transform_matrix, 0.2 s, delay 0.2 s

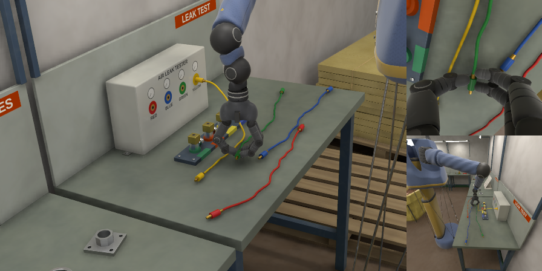R 555 -125 24, -1 6 -100, -99 -16 0, 7, tips 0 -20 159, 15 10 161, -15 11 160. Base. Camera 141 1365 852, 30 -85 -44, -95 -30 -7
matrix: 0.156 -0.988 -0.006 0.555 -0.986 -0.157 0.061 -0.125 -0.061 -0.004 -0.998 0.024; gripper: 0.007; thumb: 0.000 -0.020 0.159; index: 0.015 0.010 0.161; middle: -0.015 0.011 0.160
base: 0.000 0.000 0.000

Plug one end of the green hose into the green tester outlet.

matrix: -0.109 -0.994 0.013 0.567 -0.992 0.109 0.064 -0.139 -0.065 -0.006 -0.998 0.108; gripper: 0.000; thumb: 0.000 -0.006 0.152; index: 0.015 -0.002 0.154; middle: -0.015 -0.001 0.154
